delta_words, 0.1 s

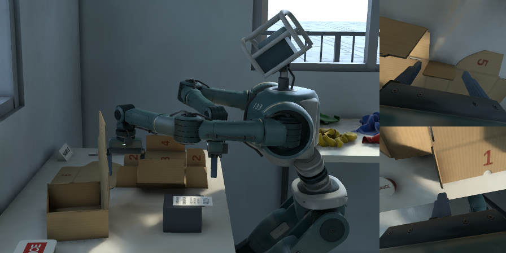R 91 613 1939, -1 100 0, -1 0 100, 0. L -214 612 1942, -1 100 0, -100 -1 1, 100. Base. Camera 668, 0 22 97, 100 -1 0

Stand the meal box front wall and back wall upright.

R left 8 away 2 tipaway 0 L right 11 down 1 near 1 tipaway 0 B500500500
